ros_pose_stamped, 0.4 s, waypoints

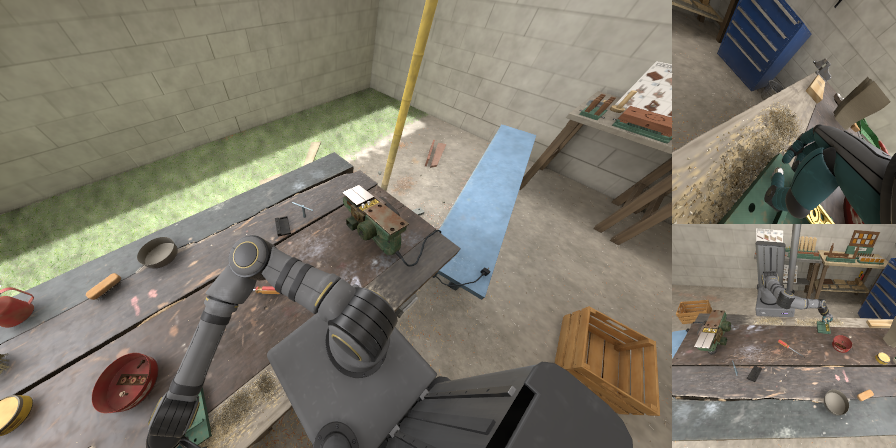R 157 463 823, 0 0 -100, -2 100 0, 8, tips 15 25 90, 15 55 91, 5 37 62. Base. Head -38 52. Camera -1 113 1559, 49 -39 -78, -62 -78 0
pose: {position: {x: 0.1570, y: 0.4632, z: 0.8235}, orientation: {x: 0.012, y: -1.000, z: 0.000, w: 0.002}}
gripper: {position: 0.0082}
thumb: {thumb_x: 0.0148, thumb_y: 0.0249, thumb_z: 0.0903}
index: {index_x: 0.0147, index_y: 0.0546, index_z: 0.0914}
middle: {middle_x: 0.0051, middle_y: 0.0369, middle_z: 0.0619}
base: {forward: 0.0000, left: 0.0000, turn_left: 0.000}
head: {pan: -0.669, tilt: 0.899}

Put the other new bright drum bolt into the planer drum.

pose: {position: {x: 0.1569, y: 0.4625, z: 0.8196}, orientation: {x: 0.013, y: -1.000, z: 0.001, w: 0.001}}
gripper: {position: 0.0081}
thumb: {thumb_x: 0.0148, thumb_y: 0.0259, thumb_z: 0.0903}
index: {index_x: 0.0145, index_y: 0.0540, index_z: 0.0918}
middle: {middle_x: 0.0047, middle_y: 0.0370, middle_z: 0.0617}
base: {forward: 0.0001, left: 0.0000, turn_left: 0.000}
head: {pan: -0.667, tilt: 0.899}
